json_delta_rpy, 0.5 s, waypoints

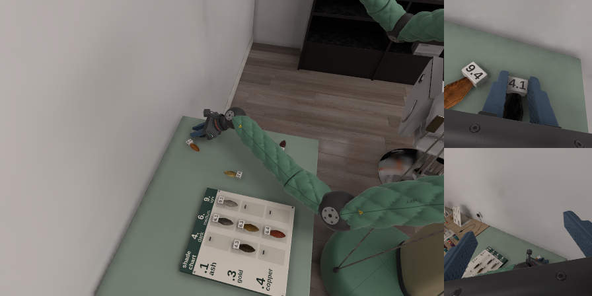R 751 -421 579, 62 78 -9, 76 -63 -14, 110. L 1003 -81 19, 83 8 -55, 10 -100 0, 25. Base. Camera 647 667 916, 19 -60 -78, -96 -29 -1

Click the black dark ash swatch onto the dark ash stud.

{"right": {"position": {"x": 0.2, "y": -0.2, "z": -0.2}}, "left": {"position": {"x": -11.3, "y": 23.2, "z": 50.1}, "grip": 0.00}}
